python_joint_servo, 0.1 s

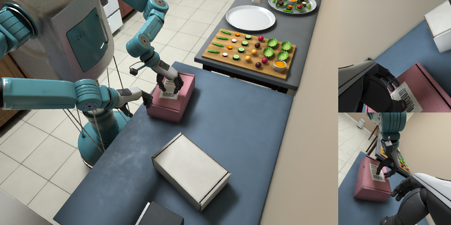R joints 129 62 -147 119 -71 13 158, 445 -212 170, 10 15 -98, 55 81 17, 50, tips 15 14 125, 22 80 126, 4 80 125. L joints 68 6 -82 94 23 -97 89, 490 -30 105, 3 0 -100, -99 -15 -3, 32, tips 15 -23 124, 21 -71 125, 4 -71 125. Torso joints 324. Base. Camera 763 -639 790, -26 57 -78, 93 36 -5
right.servo_j([2.249, 1.076, -2.560, 2.083, -1.233, 0.224, 2.751])
right.gripper.move(0.050)
right.move_thumb(0.015, 0.014, 0.125)
right.move_index(0.022, 0.080, 0.126)
right.move_middle(0.004, 0.080, 0.125)
left.servo_j([1.183, 0.102, -1.432, 1.639, 0.399, -1.688, 1.546])
left.gripper.move(0.032)
left.move_thumb(0.015, -0.023, 0.124)
left.move_index(0.021, -0.071, 0.125)
left.move_middle(0.004, -0.071, 0.125)
torso.move(0.324)
base.move(0.000, 0.000, 0.000)

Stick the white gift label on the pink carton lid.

right.servo_j([2.252, 1.071, -2.565, 2.084, -1.237, 0.220, 2.758])
right.move_index(0.021, 0.080, 0.126)
right.move_middle(0.004, 0.079, 0.125)
left.servo_j([1.215, 0.300, -1.431, 1.841, 0.471, -1.618, 1.449])
left.gripper.move(0.050)
left.move_thumb(0.015, -0.011, 0.124)
left.move_index(0.021, -0.082, 0.125)
left.move_middle(0.004, -0.083, 0.125)
